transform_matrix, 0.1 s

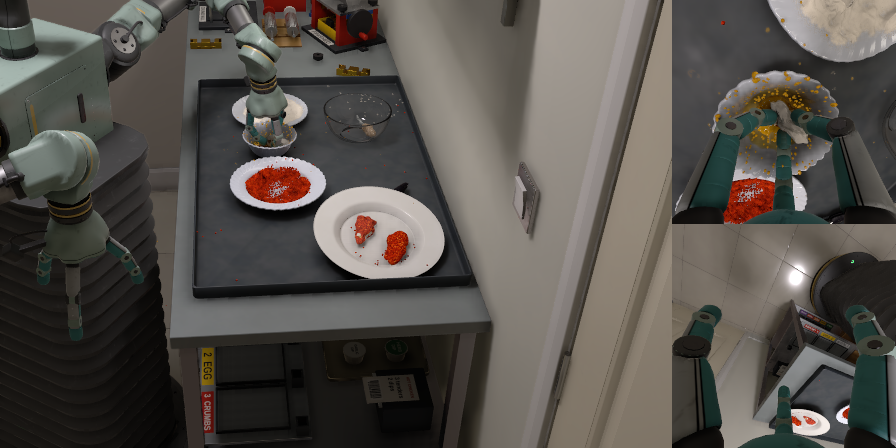R 417 -320 229, 0 0 -100, -50 86 0, 142, tips 0 -82 147, 71 41 147, -71 41 147. L 261 490 40, 1 17 -99, 7 98 17, 18, tips 0 17 147, 15 -9 147, -13 -8 146. Base. Camera 1189 -1067 1108, -35 73 -59, 89 46 3
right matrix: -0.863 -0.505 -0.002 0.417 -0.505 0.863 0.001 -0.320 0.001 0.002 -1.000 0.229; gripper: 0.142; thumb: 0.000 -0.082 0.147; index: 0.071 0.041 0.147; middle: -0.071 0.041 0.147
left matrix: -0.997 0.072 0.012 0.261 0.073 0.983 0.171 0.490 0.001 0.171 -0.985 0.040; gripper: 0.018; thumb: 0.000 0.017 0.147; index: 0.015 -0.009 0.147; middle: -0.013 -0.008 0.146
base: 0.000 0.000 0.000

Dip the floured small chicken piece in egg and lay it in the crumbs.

right matrix: -0.863 -0.504 -0.002 0.416 -0.504 0.863 0.003 -0.320 0.000 0.003 -1.000 0.229; thumb: 0.000 -0.083 0.147
left matrix: -0.997 0.071 0.013 0.261 0.072 0.982 0.172 0.491 -0.001 0.173 -0.985 0.029; gripper: 0.003; thumb: 0.000 0.012 0.145; index: 0.010 -0.006 0.145; middle: -0.009 -0.005 0.144
